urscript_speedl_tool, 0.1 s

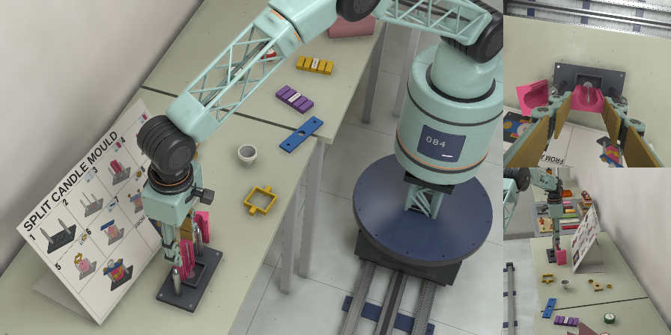R -159 1295 880, 0 100 0, -37 0 -93, 54. Base. Camera 1419, 0 76 65, 100 0 0

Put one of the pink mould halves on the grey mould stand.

speedl(in_tool([-0.005, 0.001, 0.012, 0.00, 0.00, 0.00]), a=5)
rq_move(188)
set_base([0.000, 0.000, 0.00])
